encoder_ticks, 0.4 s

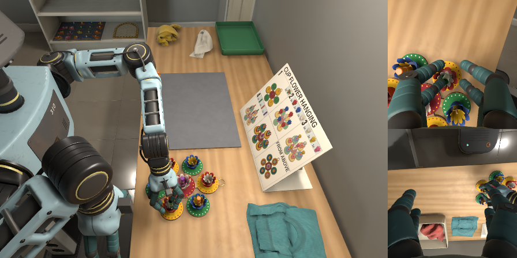R joints 156 66 -119 110 -55 112 134, 352 -301 363, 0 0 -100, 0 100 0, 112, tips 19 -66 131, 19 66 131, -19 66 131, -19 -66 131. L joints 98 7 -105 91 -87 54 -77, 437 -127 93, 11 -35 -93, -95 -32 0, 24, tips 19 20 131, 19 -20 131, -19 -20 131, -19 20 131. Torso joints 648. Base. Camera 491 -485 881, 4 65 -76, 100 -2 3
3828,2796,693,3299,1427,3323,3577,112,19,-66,131,19,66,131,-19,66,131,-19,-66,131,3169,2124,850,3089,1063,2665,1176,24,19,20,131,19,-20,131,-19,-20,131,-19,20,131,648,0,0,2048

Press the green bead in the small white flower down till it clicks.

3826,2795,693,3297,1426,3322,3576,112,19,-66,131,19,66,131,-19,66,131,-19,-66,131,3148,2116,833,3081,1043,2646,1182,24,19,20,131,19,-20,131,-19,-20,131,-19,20,131,648,0,0,2048
